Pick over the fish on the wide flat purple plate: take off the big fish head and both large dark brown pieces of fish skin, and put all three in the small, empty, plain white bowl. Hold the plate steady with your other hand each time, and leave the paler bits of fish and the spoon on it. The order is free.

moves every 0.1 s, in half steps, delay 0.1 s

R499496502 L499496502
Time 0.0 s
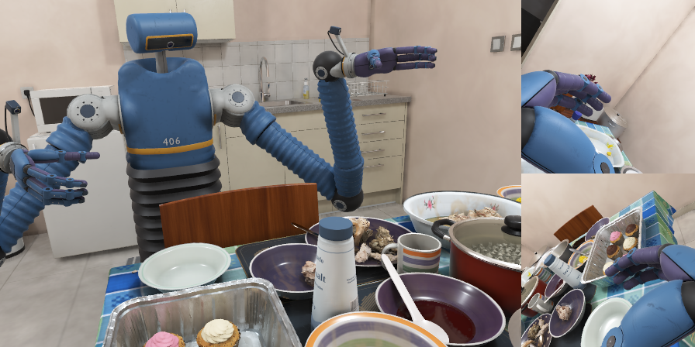C516 R411546426595519523518523404116t515473639i523611642m506611642r489611637e291621489 L583501471523509403403512478116t515527639i523389642m506389642r489389637e570613558

hold
Rr500488501
R499498502r499450491
Ri501500500r500427464
Rr502437437
Rr502470444
hold
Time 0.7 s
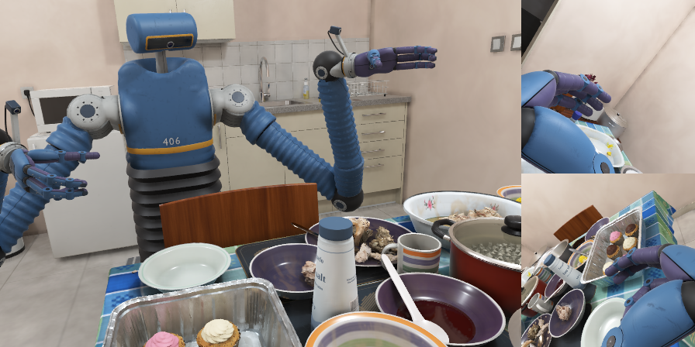C516 R411546426595519523518523404116t515473639i524611642m506611642r489547616e291621489 L583501471523509403403512478116t515527639i523389642m506389642r489389637e570613558

Rr501500491
hold
Re483486499
Re452462500
Re433444499
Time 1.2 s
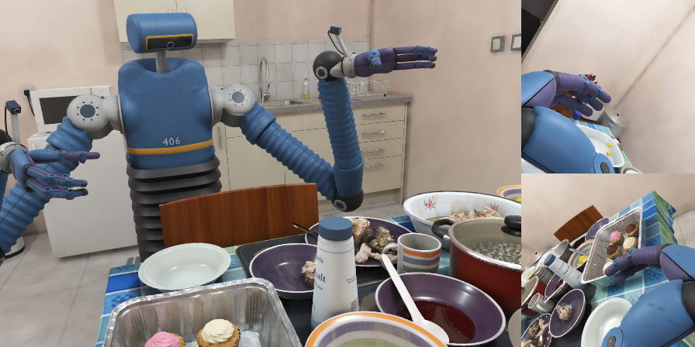C516 R412546426595519523518523404116t515473639i524611642m506611642r491531571e289620489 L583501471523509403403512478116t515527639i523389642m506389642r489389637e570613558

Re432436500
Re434434500
Re439432501
Re444432500
Re448430498
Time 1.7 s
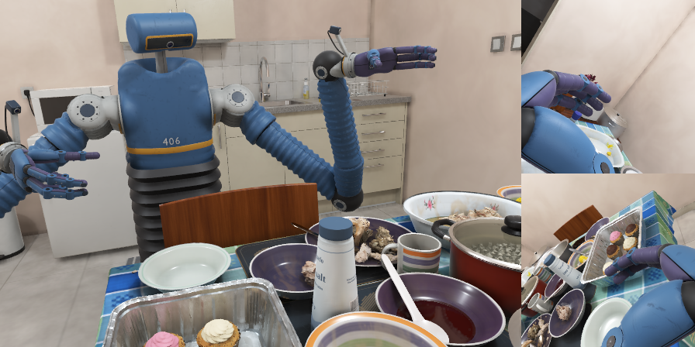C516 R411547426595519523518523404116t515473639i524611642m506611642r491531571e271603489 L583501471523509403403512478116t515527639i523389642m506389642r489389637e570613558

Re453432499
Re458432498
R500496503e463432499
Re468434498
Re471438498
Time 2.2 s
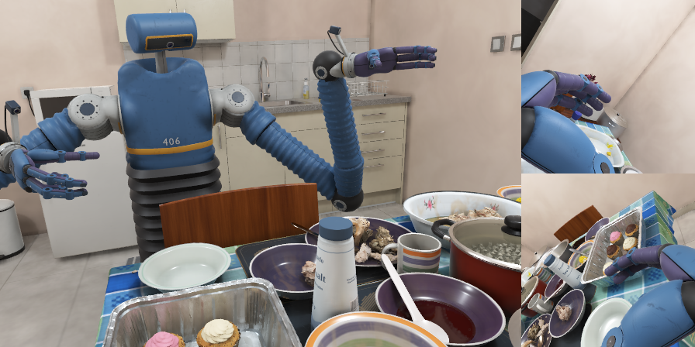C516 R411546426595519523518523404116t515473639i524611642m506611642r491531571e258584489 L583501471523509403403512478116t515527639i523389642m506389642r489389637e570613558

Re476442499
Re478446498
Re484448498
Re487454497
Re487456497
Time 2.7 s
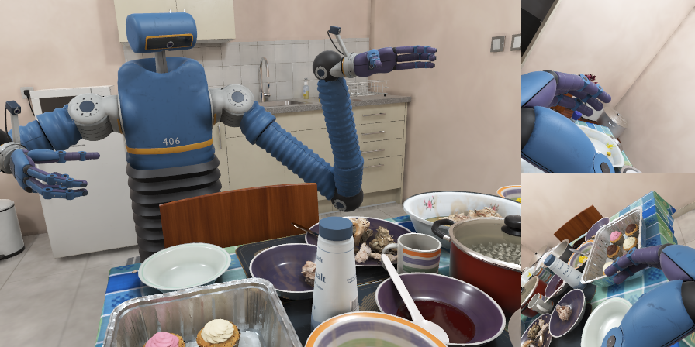C516 R411546426595519523518523404116t515473639i524611642m506611642r491531571e252567489 L583501471524509403403512478116t515527639i523389642m506389642r489389637e570613558

Re490458497
R499496502e491462498
Re494464498
Re494466498
Re494470498
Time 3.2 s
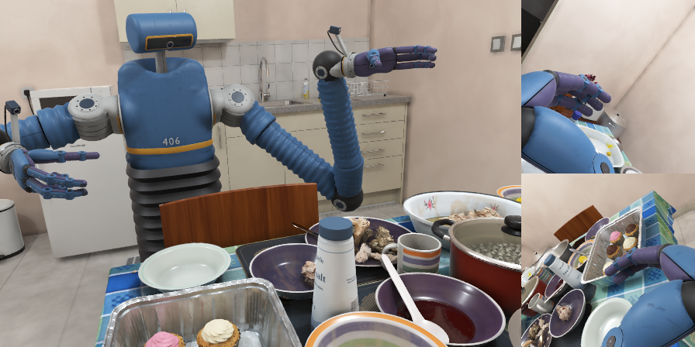C516 R411546426596519523518523404116t515473639i524611642m506611642r491531571e248555489 L583501471524509403403512478116t515527639i523389642m506389642r489389637e570613558

Re498472496 L500498503
Re498472496
Re497472498
Re501472496
Re500478497
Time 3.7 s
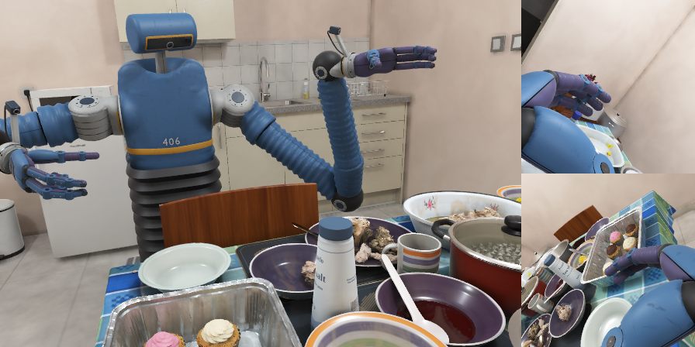C516 R411546426595519523518523404116t515473639i524611642m506611642r491531571e247547489 L583501471523509403403512478116t515527639i523389642m506389642r489389637e570613558

Re500480497
Re501474496
hold
Re504490495
hold
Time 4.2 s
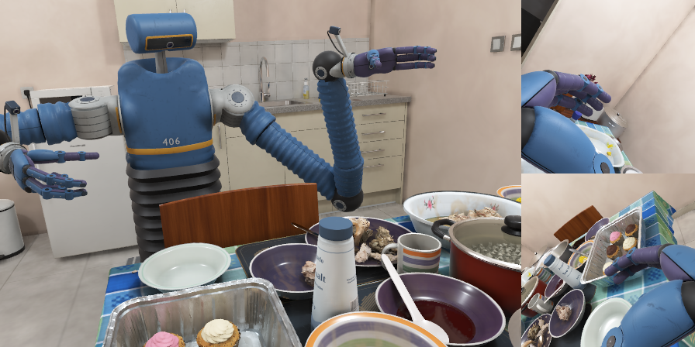C516 R411546426596519523518523404116t515473639i524611642m506611642r491531571e246540489 L583501471523509403403512478116t515527639i523389642m506389642r489389637e570613558

hold
hold
hold
R525496507499500502500t500501500m500499500 L498510506504504495500t500499500i500501500m500501500r500501500
R550498514496498505500t500504502i500496500m500496500 L495524509507508491500t500497501i500504500m500504500r500504500
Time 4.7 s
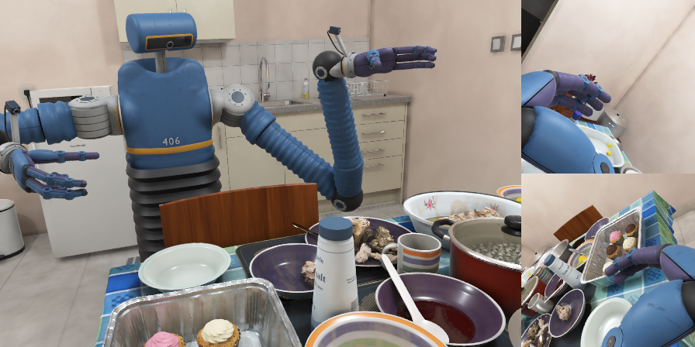C516 R411546426595519523518523404116t515473639i524611642m506611642r491531571e246539489 L583501471523509403403512478116t515527639i523389642m506389642r489389637e570613558

R577500519494498508500t500507503i500493500m500492500 L496538512509510485500t500494502i500508500m500508500r500508500
R594500522493498509500t500509502i500490500m500490500 L495546514512514481500t500491502i500510500m500510500r500510500e497532586
R606502524491498511500t500510501i500489500m500489500e583524410 L493554515514516478500t500489501i500510500m500511500r500511500e497530602
R607500525491498511500t500508503i500489500m500489500e591522409 L492556517514516478500t500491503i500510500m500511500r500510500e493528604
R606500526491496511500t500510500i500489500m500489500e597522413 L492556517516516479500t500490501i500511500m500511500r500510500
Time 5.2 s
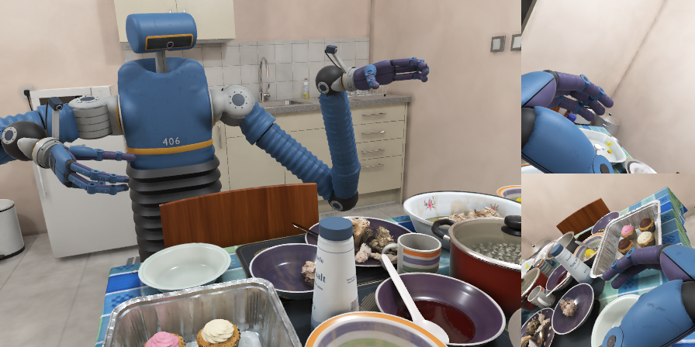C516 R432548430593527523518519404102t515483641i524600642m506600642r491531571e261545471 L581513473515516403405528490101t515517641i523400642m506400642r490400637e570620577

R604500525490496510500t500509502i500501500m501500500e601522419 L491556515517518478500t500489500i500511500m500511500r500511500
R606500524491498508500t500507502i500499500m500499500r500500498e608516422 L489554514516518477500t500488500i500511500m500511500r500511500
R606504524493498509500t499496501i500498500m500498500r500500499e615514427 L489556514514516478500t499496499i500511500m500511500r500511500
R604502525491498511500t500500498m500495500e615508432 L489554514514516478500t500497500i500511500m500511500r500511500
R604502525491498511500i500495500m500495500r500500501e618502439 L489556514516518479500t500497498i500511500m500511500r500511500
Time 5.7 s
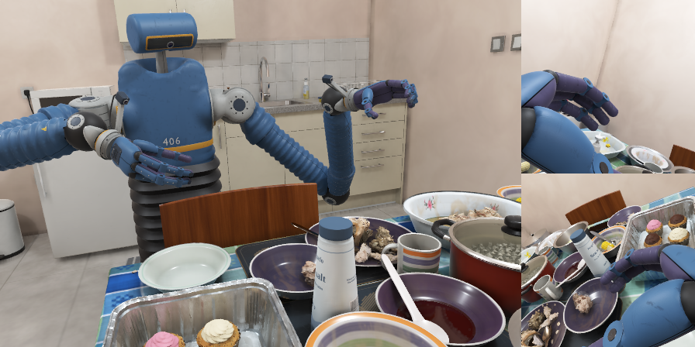C516 R458549435590537524520514403085t515493644i524594642m506593642r491531570e288549450 L578528476506528404412546508071t515502643i523416642m506416642r490415637e568623604

R603502524491498511500e620500446 L489554514516518479500t500494499i500511500m500511500r500511500
R603500524491498511500t500504499e622496453 L487552513516516477500t500494501i500511500m500510500r500511500
R603502524493498509500t500503500i500499500e622492460 L486556512516516477500t500492501i500511500m500511500r500511500
R603502524493498509500t500502501i500498500m500497500r500500499e623488466 L486554512514518478500t500490501i500505500m500505500r500505500
R603504524490498510500t500501500i500499500m500499500r500501500e622488473 L487554510516518479500t500489501i500505500m500505500r500505500
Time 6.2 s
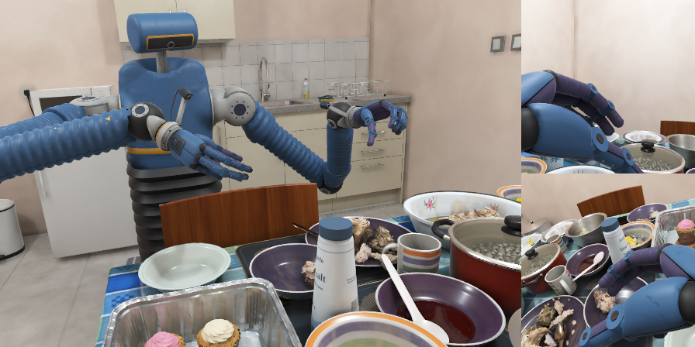C516 R490552442584549523521509403078t515494642i524588642m506587642r491531571e320548435 L575546480498542409427562530047t515497643i523435642m506435642r490434638e566619628

R603508524490498510500r500501500e620488479 L487554507517516478500t500489501i500504500m500503500r500504500
R600512524491498511500m500501500r500500501e619490486 L488550503516516477500t500489500
R597524525491498511500m500501500e617494492 L488554499514518478500t500497500i500501500m500501500
R596532523490496510500e612498498 L488552496516518479500t500497500i500503499m500502499
R591540523490496510500e608504505 L489554494517516478500t500499500i500500499m500501500
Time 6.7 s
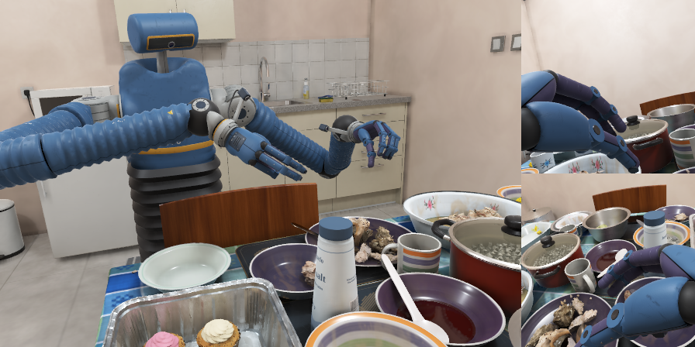C516 R518556447578559521524503403076t515496642i524586642m506586642r491532571e352544430 L572563482495556417448569550025t515481644i523441642m506440642r490440637e569607646

R587548522493498509500e604508510 L489552489516516477500t500495500i500499500
R584554522493498509500e599512513 L490552487514516478500t500499500i500499500
R578558520493498509500e593516517 L491548485515516481500t500496501i500502500m500501500
R569554518491498508500e585516518 L492542484513514483500t500499500i500500501m500499500
R550540514494500505500e566514516 L493530487511510486500t500498500i500499500m500500499
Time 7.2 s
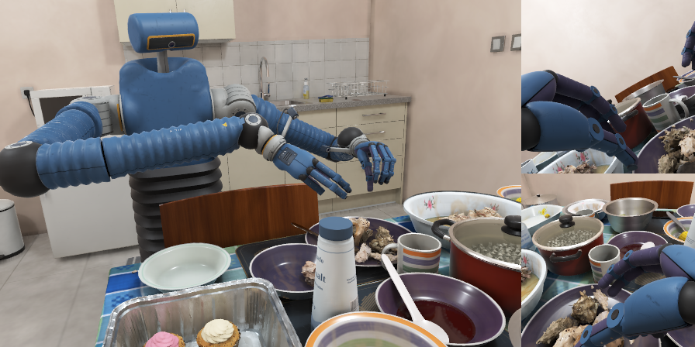C516 R542571453571568519527499404076t515496642i524586642m506587642r491532571e379545432 L570578479496568427470569566022t515478645i523442642m506441642r490441637e578589651

R533526510496500505500 L495518491507506491500t500495499i499501499m500501499
R514508505 L495504496504504495500t500490500i499505498m500503499
L497500500501502498500t500490500
R497496500 Lt500503500i501498501m500499501
hold
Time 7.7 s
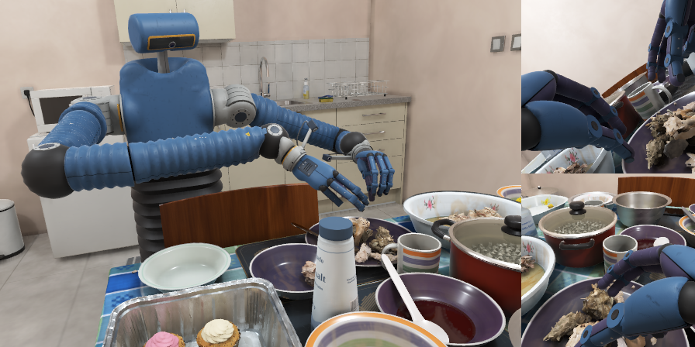C516 R550579455568571517528497404076t515496642i524586642m506587642r491532571e388547435 L570584477497572431480567571009t515469645i522445641m506444641r490441637e582582650

hold
Lt500503500
R496494502 L496494502m500499500
L496492502
R496494502 L496492502
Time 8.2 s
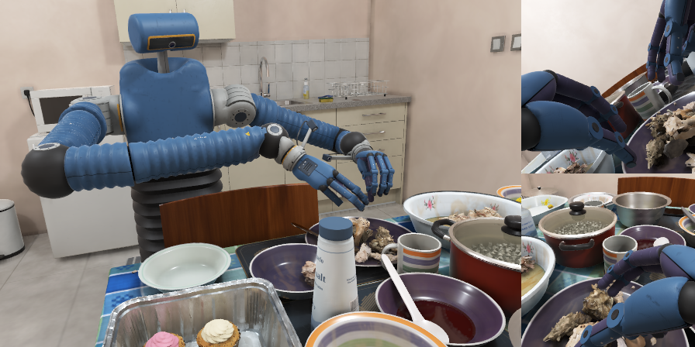C516 R550578455568571517527497404076t515496642i524586642m506587642r491532571e388547435 L570584477497573431480567571019t515476644i523442642m506442642r490441637e582582650

hold
hold
R506516502496500505500 L495514496t500499500i500501500m500501500r500501500
R518538503494500511500 L492532491t500496500i500504500m500504500r500505500
R524554506496500515500e547504514 L491544488t500495500m500505500
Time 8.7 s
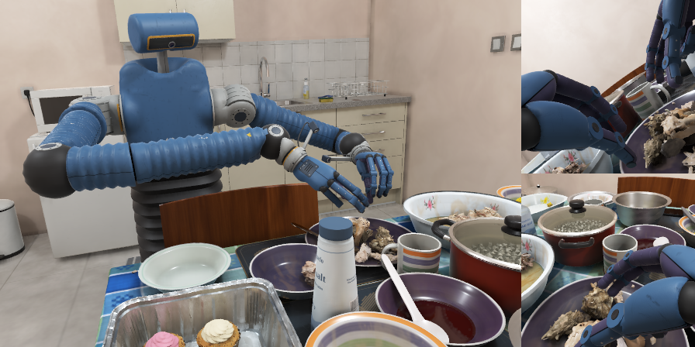C516 R551581455567573516528496404076t515496642i524586642m506587642r491532571e389547435 L569586476497573431480567572019t515476644i523442642m506441642r490441637e582582650

R521556506496502515500e546502515 L490544490i500505500m500505500r500505500
R515546504495502509500e535512514 L492536494t500496499i500505500m500505500r500505500
R508536503e524520511 L494522498t500496499i500505500m500505500r500505500
R502534501 L496516499t500496499i500505500m500505500r500505500
R500530503 L497514500t500495499i500505500m500505500r500505500
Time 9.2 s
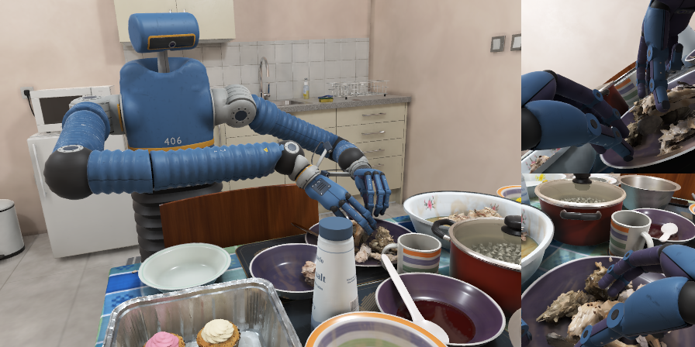C516 R555594455560579514527496404076t515496642i524586642m506587642r491532571e397549438 L568596474497572431480567571005t515469644i523449642m506449642r490449638e579590648

R500514503500500500500 Lt500499500i500502500m500502500r500504500
L499502502t500496500i499503499m500502499
Lt500492500i498506498m500503499
Rr500500499 Lt500489498i498508497m500504498r500502499
Lr500502499
